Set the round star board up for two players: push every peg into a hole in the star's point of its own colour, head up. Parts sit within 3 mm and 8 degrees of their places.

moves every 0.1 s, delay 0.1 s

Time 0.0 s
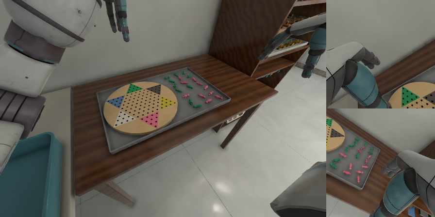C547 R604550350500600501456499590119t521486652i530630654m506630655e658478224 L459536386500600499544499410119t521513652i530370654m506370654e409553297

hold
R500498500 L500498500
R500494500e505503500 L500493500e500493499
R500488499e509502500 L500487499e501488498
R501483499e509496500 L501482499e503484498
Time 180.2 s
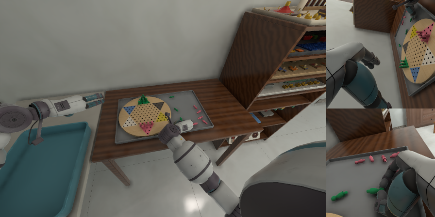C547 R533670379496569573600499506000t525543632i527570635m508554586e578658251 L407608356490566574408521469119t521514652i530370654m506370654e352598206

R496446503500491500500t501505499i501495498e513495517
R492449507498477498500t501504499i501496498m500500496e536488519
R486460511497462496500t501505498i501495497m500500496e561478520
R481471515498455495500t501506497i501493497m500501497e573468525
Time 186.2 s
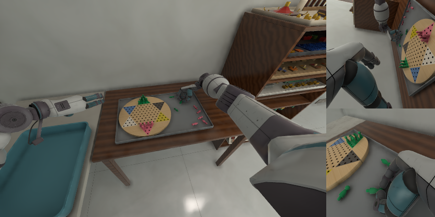C547 R538671431464570439422514561000t526543634i527570636m509556578e577592347 L406608356490566574408521469119t521514652i530370654m506370654e352598206

Rt501509496i502492496
Rt500503499i500497499
R500501500t500499500i500501500
R500500500
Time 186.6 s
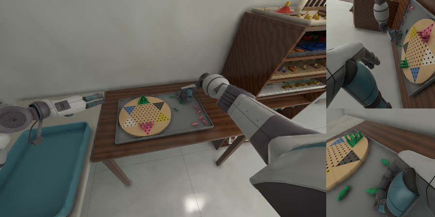C547 R538671431464571439422514561000t526543634i527570636m509555578e577592347 L407608356490566574408521469119t521514652i530370654m506370654e352598206

R499501499502499500500t500499500i500501500
R499501499505497500500t500498500i500501500
R500500498511495500500t500497500i499503500
R499500497516493501500t500494500i499508500m500500503e539504485
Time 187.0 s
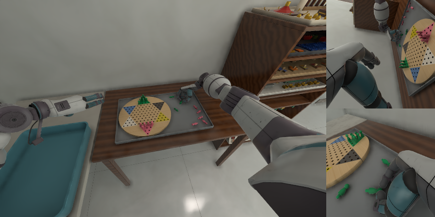C547 R538671431466574442420511559002t526541634i527571636m509556578e581593345 L407608356490566574408521469119t521514652i530370654m506370654e352598206

R500501497515493501500t499495500i499508500m500498508
R499503498511495501500t499498500i499507500m500499510
R499505499i500502500m499499509
R499504500502499500500t499501500i500501500m499500506
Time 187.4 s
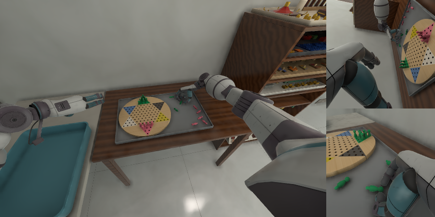C547 R538672431471584454415500553009t526537633i526579635m509554587e593594341 L406608356490566574407521469119t521514652i530370654m506370654e352598206

Rt498501500m500500504
hold
Rt497501500
hold
Ri500499500m500500501
R499504499t498504500i500496500
R498504499
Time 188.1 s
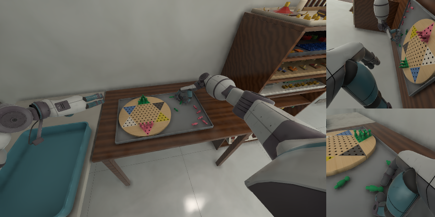C547 R538672431471584455415499553009t526537633i526579635m509554592e594594340 L406608356490566574408521469119t521514652i530370654m506370654e352598206

R498504499i501496500
Rt499503501i501496501
Ri501496501
Rt499503501i500495500
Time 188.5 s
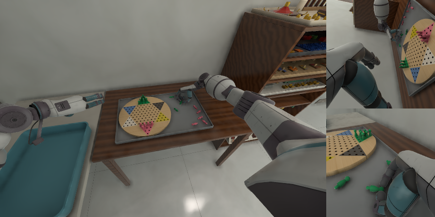C547 R538672431471584455415499553003t526540633i527573636m509554593e594594340 L406608356490566574408521469119t521514652i530370654m506370654e352598206

Rt498503501i500495500
Rt499501500i500498499
Rt499505498i501495497m500500497
Rt500509496i502492495m500499496
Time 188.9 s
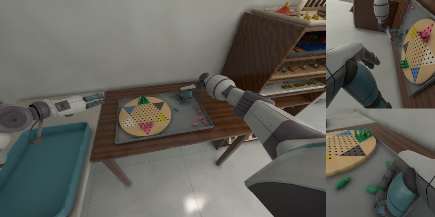C547 R538672431471584455415499553001t525541633i527570636m509554593e594594340 L406608356490566574408521469119t521514652i530370654m506370654e352598206

Rt500509496i502491495
R499502500t500510496i502490495m500500496
R500493500m500500496
R501479501m500500496
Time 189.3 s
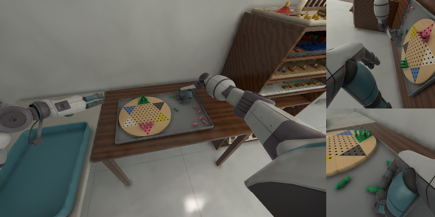C547 R538672430471584455415499553000t525542632i528569635m509554588e595594340 L406608356490566574408521469119t521514652i530370654m506370654e352598206

R499458501502499501500t501508497i501492496m500500496
R495444499506495502500t501505498i500496498m500500496e528480497
R484444497516486504500m500500496e524481497
R471453496526478506500t501506498i501495498m500500497
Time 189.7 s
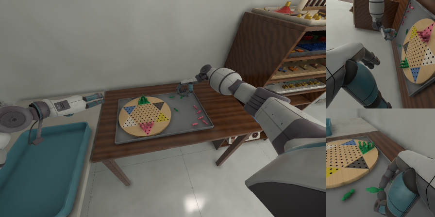C547 R536653430473587459412494547000t524542633i528569635m509554583e603589338 L406608356490566574407521469119t521514652i530370654m506370654e352598206

R456469494533474507500t501507497i501493497m500501498
R447484492535473507500t501508497i501492496m500501498
R440495490536474507500t501509496m500502498e493514497
R437498490536476508500t502510496i502491495e490516498
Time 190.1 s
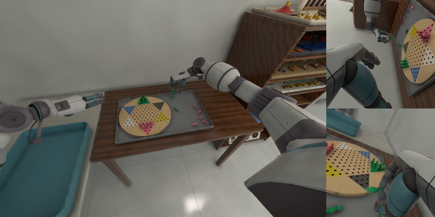C547 R517642429474596496403474502000t524542633i527569636m509554580e607588337 L407608356490566574408521469119t521514652i530370654m506370654e352598206

R436498490535478508500e487518497
R436499489534481507500e484520497
R436499489533483506500e482520497
R437501489532485505500e480521498
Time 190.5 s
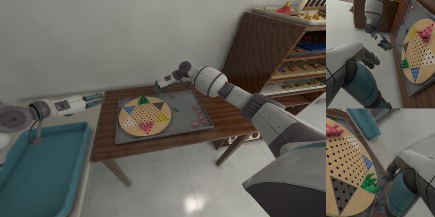C547 R492641427462588530411474463000t525542633i528569636m509556578e602595336 L406608356490566574407521469119t521514652i530370654m506370654e352598206

R438502489532487505500e478523497
R441503490531489505500e477524495
R458508492524493504500e482521493
R477513496515497503500e490516493
